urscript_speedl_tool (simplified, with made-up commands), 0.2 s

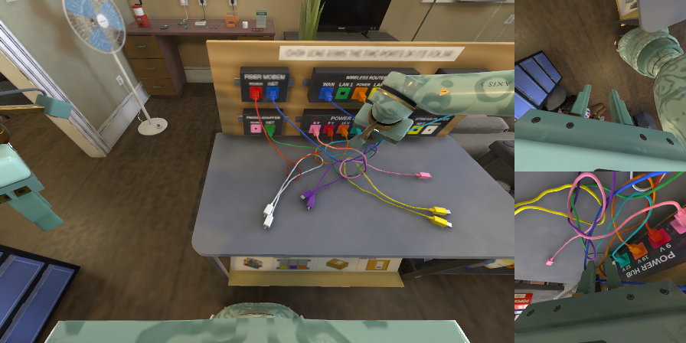R 338 350 407, 34 85 41, -75 -1 66, 18. L -316 245 117, -12 98 -17, 81 0 -58, 34. Base. Head 0 51. Camera 476, 0 78 63, 100 0 0

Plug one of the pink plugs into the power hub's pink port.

right: speedl(in_tool([0.004, 0.008, -0.001, 0.01, -0.01, 0.01]), a=5)
right: rq_move(201)
left: speedl(in_tool([0.000, 0.000, 0.000, 0.00, 0.00, 0.00]), a=5)
left: rq_move(176)
set_base([0.000, 0.000, 0.00])
set_head([0.00, 0.00])
